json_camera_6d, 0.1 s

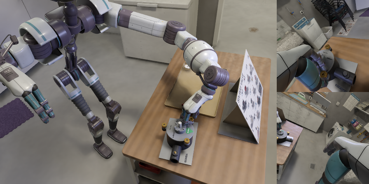R -346 49 733, 12 71 69, 76 38 -52, 119, tips 21 -14 152, 30 130 154, 6 130 155. L 265 131 1077, 11 71 70, 80 -48 36, 20, tips 20 -36 153, 34 -76 155, 9 -76 155. Base. Camera 1795, -12 -71 -69
{"right": {"position": [-0.346, 0.049, 0.733], "rotation": [0.637, -0.591, 0.494, 0.761, 0.383, -0.523], "gripper": 0.119, "thumb": [0.021, -0.014, 0.152], "index": [0.030, 0.130, 0.154], "middle": [0.006, 0.130, 0.155]}, "left": {"position": [0.265, 0.131, 1.077], "rotation": [-0.586, -0.518, 0.623, 0.802, -0.479, 0.356], "gripper": 0.020, "thumb": [0.020, -0.036, 0.153], "index": [0.034, -0.076, 0.155], "middle": [0.009, -0.076, 0.155]}, "base": [0.000, 0.000, 0.000]}

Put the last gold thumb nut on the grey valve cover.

{"right": {"position": [-0.345, 0.048, 0.733], "rotation": [0.638, -0.591, 0.495, 0.761, 0.383, -0.524], "gripper": 0.119, "thumb": [0.021, -0.014, 0.152], "index": [0.030, 0.130, 0.154], "middle": [0.006, 0.130, 0.155]}, "left": {"position": [0.265, 0.130, 1.078], "rotation": [-0.834, -0.312, 0.454, 0.539, -0.632, 0.557], "gripper": 0.027, "thumb": [0.020, -0.031, 0.153], "index": [0.033, -0.081, 0.155], "middle": [0.009, -0.081, 0.155]}, "base": [0.000, 0.000, 0.000]}
